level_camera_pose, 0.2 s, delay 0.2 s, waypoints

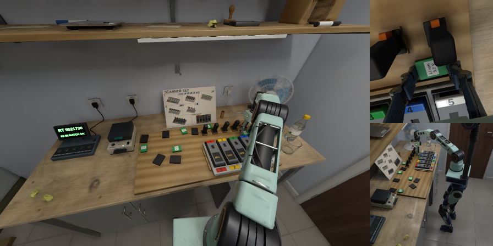R 448 652 636, 0 100 0, 97 0 22, 59. Base. Camera 703, 0 67 75, 100 0 0
R612663409500600500597500522059 B500500500

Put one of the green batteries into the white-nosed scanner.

R612656408500600500597500523048
